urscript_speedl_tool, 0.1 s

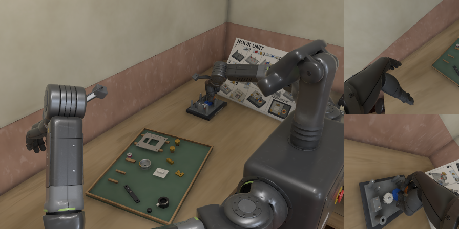R 169 795 1336, 0 100 0, -10 0 99, 3, tips 17 33 106, 19 58 108, 7 44 66, -10 42 59, -21 41 54. L -284 519 617, 0 100 0, 78 0 -63, 96, tips 15 12 123, 21 -106 124, 4 -106 125, -13 -107 122, -28 -104 102. Base. Camera 845, -1 55 84, 100 1 0

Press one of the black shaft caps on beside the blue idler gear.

speedl(in_tool([0.009, -0.002, 0.002, 0.46, 0.06, 0.00]), a=5) # right
rq_move(253) # right
set_thumb([0.000, 0.000, 0.000]) # right
set_index([0.000, 0.000, 0.000]) # right
set_middle([0.000, 0.000, 0.000]) # right
set_ring([0.000, 0.000, 0.000]) # right
set_little([0.000, 0.000, 0.000]) # right
speedl(in_tool([0.000, 0.000, 0.000, 0.00, 0.00, 0.00]), a=5) # left
rq_move(0) # left
set_thumb([0.000, 0.000, 0.000]) # left
set_index([0.000, 0.000, 0.000]) # left
set_middle([0.000, 0.000, 0.000]) # left
set_ring([0.000, 0.000, 0.000]) # left
set_little([0.000, 0.000, 0.000]) # left
set_base([0.000, 0.000, 0.00])
